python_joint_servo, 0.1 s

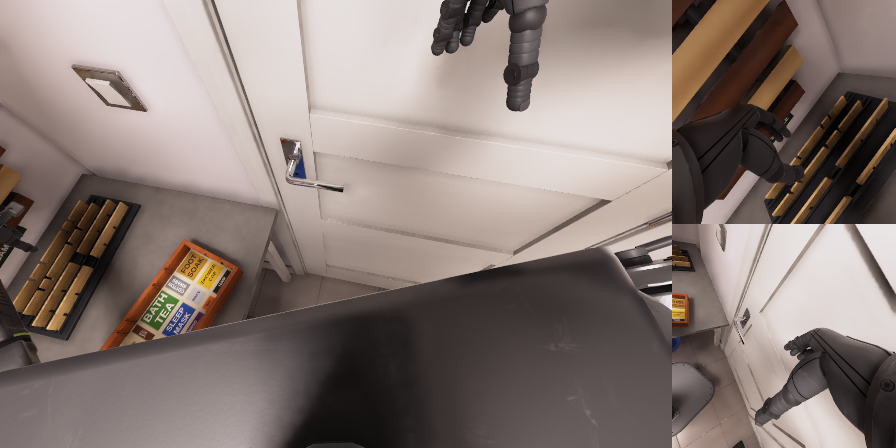R joints 7 136 40 135 135 -69 54, 289 -159 570, -25 -3 -97, 96 9 -25, 81, tips 13 -10 103, 18 89 104, 3 90 105, -11 90 102, -24 88 86. L joints 5 33 24 83 12 -67 27, 453 592 151, 1 1 -100, -64 -77 -1, 42, tips 13 -11 105, 20 -64 106, 5 -67 105, -8 -34 55, -18 -33 50. Torso joints 881. Base. Head -12 66. Camera 110 -11 728, 40 -8 -91, -20 -98 0
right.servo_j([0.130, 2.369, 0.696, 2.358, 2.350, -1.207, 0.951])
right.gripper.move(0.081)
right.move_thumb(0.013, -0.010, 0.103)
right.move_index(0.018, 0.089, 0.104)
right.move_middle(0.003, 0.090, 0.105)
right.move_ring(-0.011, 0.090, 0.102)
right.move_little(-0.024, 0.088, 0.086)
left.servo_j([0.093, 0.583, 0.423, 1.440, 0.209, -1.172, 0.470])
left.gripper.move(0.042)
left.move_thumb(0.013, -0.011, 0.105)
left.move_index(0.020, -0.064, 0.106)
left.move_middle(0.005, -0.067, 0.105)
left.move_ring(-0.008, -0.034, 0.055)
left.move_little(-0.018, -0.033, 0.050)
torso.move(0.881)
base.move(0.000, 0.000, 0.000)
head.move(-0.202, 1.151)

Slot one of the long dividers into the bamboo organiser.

left.servo_j([0.126, 0.537, 0.405, 1.367, 0.082, -1.114, 0.573])
left.gripper.move(0.022)
left.move_thumb(0.013, -0.021, 0.105)
left.move_index(0.020, -0.052, 0.106)
left.move_middle(0.005, -0.055, 0.105)
left.move_ring(-0.008, -0.034, 0.056)
left.move_little(-0.017, -0.033, 0.050)
head.move(-0.202, 1.150)
